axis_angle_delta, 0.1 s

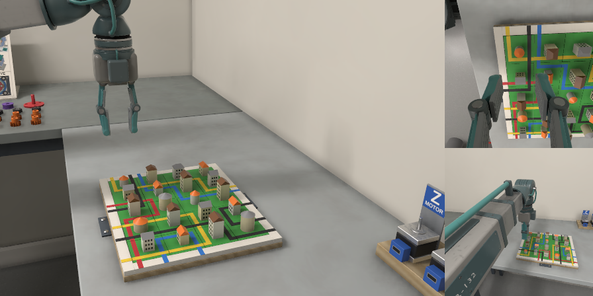R 611 -94 144, 0 0 -100, 100 1 0, 36. Base. Camera 522 -851 404, 34 86 -38, 93 -35 2

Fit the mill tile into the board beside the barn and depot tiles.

done
